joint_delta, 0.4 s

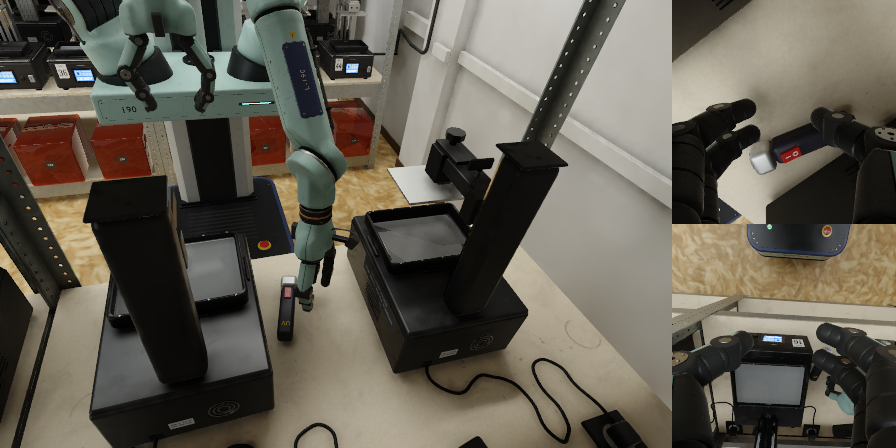R joints -37 22 -7 116 -35 64 -65, 447 -50 373, 0 0 -100, 0 100 0, 63, tips 0 -44 176, 15 42 178, -15 42 178. L joints -26 71 -39 86 28 33 118, 694 163 61, 15 -1 -99, 84 -53 13, 54, tips 0 39 177, 15 -38 178, -15 -37 178. Torso joints 417. Camera 1187 4 694, -70 28 -66, 30 95 8

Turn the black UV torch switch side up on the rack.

R500500500500500500500501t500500500i500501500m500501500 L578458608497420482275501t500500500i500500500m500500499
